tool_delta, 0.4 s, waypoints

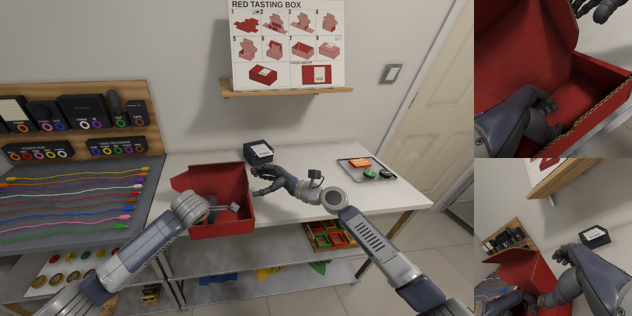R 61 429 466, -94 33 3, -2 -17 99, 80, tips 16 -1 125, 21 94 125, 4 94 125, -12 95 122, -28 96 107. L -80 559 411, 8 100 2, -1 2 -100, 27, tips 15 -26 123, 21 -67 125, 4 -67 124, -13 -70 122, -28 -72 109. Base. Head -7 36. Camera 1396, 0 58 81, 100 0 0

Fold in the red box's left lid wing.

R498500499501500500501t500500500m500500500r499500500l500500501 L498500515500500500485t501494500i500501500m500500501r500500500l500500500 B500500500
